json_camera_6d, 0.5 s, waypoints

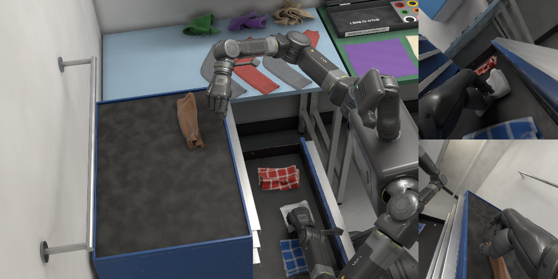R 44 -74 1791, -2 91 41, -22 39 -89, 28, tips 15 18 124, 15 76 125, 7 44 75, -10 41 66, -21 39 60. L 340 309 2024, 1 39 92, 15 91 -38, 3, tips 16 -36 126, 23 -55 127, 4 -54 126, -12 -47 122, -28 -49 110. Base. Camera 2286, -6 -69 -72
{"right": {"position": [0.044, -0.074, 1.791], "rotation": [0.976, 0.110, -0.190, -0.218, 0.394, -0.893], "gripper": 0.028, "thumb": [0.015, 0.018, 0.124], "index": [0.015, 0.076, 0.125], "middle": [0.007, 0.044, 0.075], "ring": [-0.010, 0.041, 0.066], "little": [-0.021, 0.039, 0.060]}, "left": {"position": [0.340, 0.309, 2.024], "rotation": [0.988, -0.143, 0.053, 0.152, 0.911, -0.383], "gripper": 0.003, "thumb": [0.016, -0.036, 0.126], "index": [0.023, -0.055, 0.127], "middle": [0.004, -0.054, 0.126], "ring": [-0.012, -0.047, 0.122], "little": [-0.028, -0.049, 0.110]}, "base": [0.000, 0.000, 0.000]}

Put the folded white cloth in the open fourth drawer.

{"right": {"position": [0.044, -0.074, 1.791], "rotation": [0.976, 0.110, -0.190, -0.218, 0.394, -0.893], "gripper": 0.027, "thumb": [0.015, 0.018, 0.125], "index": [0.015, 0.076, 0.125], "middle": [0.007, 0.043, 0.075], "ring": [-0.010, 0.040, 0.066], "little": [-0.021, 0.039, 0.059]}, "left": {"position": [0.340, 0.308, 2.022], "rotation": [0.988, -0.142, 0.053, 0.151, 0.895, -0.420], "gripper": 0.015, "thumb": [0.015, -0.029, 0.124], "index": [0.021, -0.066, 0.126], "middle": [0.004, -0.067, 0.126], "ring": [-0.013, -0.065, 0.122], "little": [-0.029, -0.068, 0.110]}, "base": [-0.001, 0.001, 0.000]}
